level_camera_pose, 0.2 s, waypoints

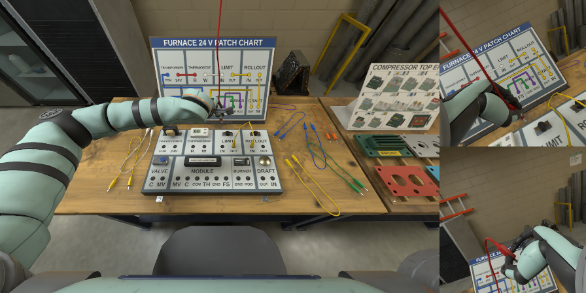R 60 -16 384, -77 47 44, 49 0 87, 3, tips 16 28 91, 16 48 92, 5 38 53. L 5 383 420, 35 92 18, 7 16 -98, 1, tips 13 -32 103, 19 -42 104, 4 -49 105. Base. Head 0 49. Camera 569, 0 81 58, 100 0 0
R515496346423547544549500587003t500500500i500500500m500500500 L501596355535592518507516402001t500500500i500500500m500500500 B500500500 E500500

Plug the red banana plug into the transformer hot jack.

R514502347423547544549500587000t501507497i501492495 L496596354534593516506515401000t496493498i501499500m501510495 E500499
